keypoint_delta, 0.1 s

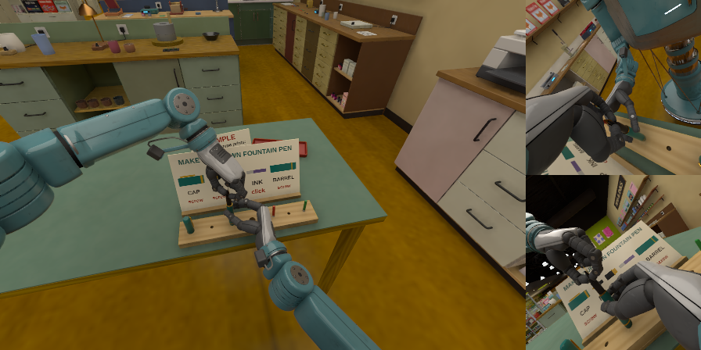R -79 439 339, -90 10 43, 42 -10 90, 10, tips 17 36 125, 22 62 127, 5 60 129. L -80 395 345, 0 100 -1, -90 0 43, 1, tips 18 -35 106, 19 -56 108, 7 -45 63. Base. Head -6 43. Camera 520, 0 68 73, 100 0 0

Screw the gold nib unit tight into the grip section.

R501501500503498509495500491t499513495i500493498m500491497 L502501499506500502490500496t500497499i501504498m500500501
